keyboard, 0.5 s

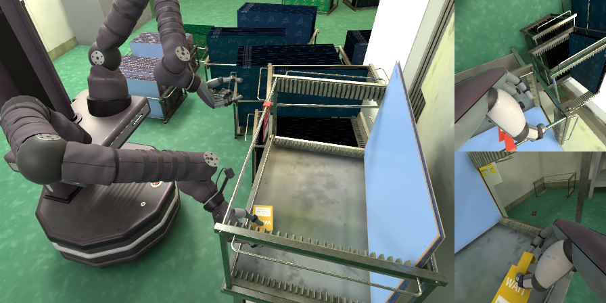R 53 740 468, 75 66 7, 7 3 -100, 26, tips 16 11 140, 15 67 141, 7 37 69, -9 35 60, -23 34 54. L 8 530 903, 99 1 13, 2 -99 -10, 34, tips 15 -7 140, 16 -77 141, 7 -35 79, -9 -32 70, -22 -31 63. Camera 1234, -4 67 74, 100 6 0

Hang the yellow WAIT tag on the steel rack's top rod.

R> a77 r44 w33 k14 q11 l8 x15 thumb 0 2 0 index 0 -2 -1 middle 0 1 -4 ring 0 1 -1 little 0 1 -1
